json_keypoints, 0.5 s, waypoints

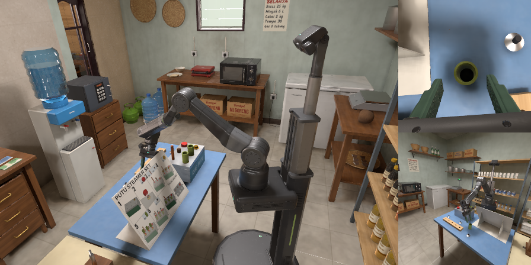R 644 -241 103, 21 42 -88, 89 -45 0, 59. Base. Camera 368 1012 998, -3 -88 -47, -100 6 -4
{"arm": {"points": [619.5, -292.0, 209.3, 609.1, -223.9, 103.5, 679.6, -259.1, 103.2]}, "base": [0.0, 0.0, 0.000]}

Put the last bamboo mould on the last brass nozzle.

{"arm": {"points": [629.3, -273.2, 157.6, 619.8, -205.5, 51.3, 690.7, -240.9, 51.9]}}
